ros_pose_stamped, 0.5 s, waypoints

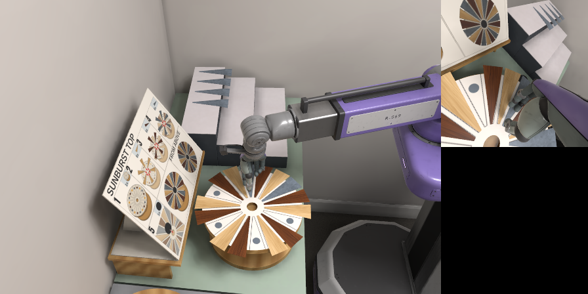R 602 180 156, -7 42 -91, 16 -89 -42, 22, tips 15 29 122, 24 66 123, 6 66 123, -8 31 78, -18 32 70. Base. Camera 544 1002 1109, 12 -71 -69, -99 -12 -4
pose: {position: {x: 0.6016, y: 0.1800, z: 0.1561}, orientation: {x: -0.973, y: -0.085, z: 0.019, w: 0.215}}
gripper: {position: 0.0221}
thumb: {thumb_x: 0.0151, thumb_y: 0.0290, thumb_z: 0.1221}
index: {index_x: 0.0238, index_y: 0.0660, index_z: 0.1228}
middle: {middle_x: 0.0064, middle_y: 0.0662, middle_z: 0.1232}
ring: {ring_x: -0.0083, ring_y: 0.0311, ring_z: 0.0783}
little: {little_x: -0.0182, little_y: 0.0321, little_z: 0.0703}
base: {forward: 0.0000, left: 0.0000, turn_left: 0.000}

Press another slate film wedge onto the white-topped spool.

pose: {position: {x: 0.6011, y: 0.1576, z: 0.1576}, orientation: {x: -0.973, y: -0.085, z: 0.019, w: 0.214}}
gripper: {position: 0.0222}
thumb: {thumb_x: 0.0151, thumb_y: 0.0298, thumb_z: 0.1226}
index: {index_x: 0.0238, index_y: 0.0656, index_z: 0.1230}
middle: {middle_x: 0.0064, middle_y: 0.0658, middle_z: 0.1226}
ring: {ring_x: -0.0084, ring_y: 0.0314, ring_z: 0.0772}
little: {little_x: -0.0180, little_y: 0.0329, little_z: 0.0700}
